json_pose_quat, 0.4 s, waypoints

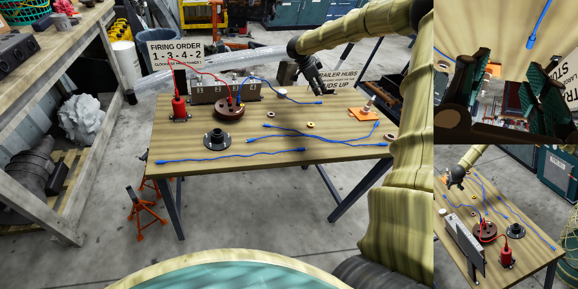R 795 -722 132, -17 -62 -77, 94 -34 7, 52. Base. Camera 127 -25 619, 66 -20 -72, -29 -96 0
{"arm": {"position": [0.795, -0.722, 0.132], "rotation": [0.220, 0.777, 0.529, -0.260], "gripper": 0.052}, "base": [0.000, 0.000, 0.000]}

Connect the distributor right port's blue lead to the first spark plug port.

{"arm": {"position": [0.830, -0.787, 0.095], "rotation": [0.290, 0.692, 0.563, -0.347]}}
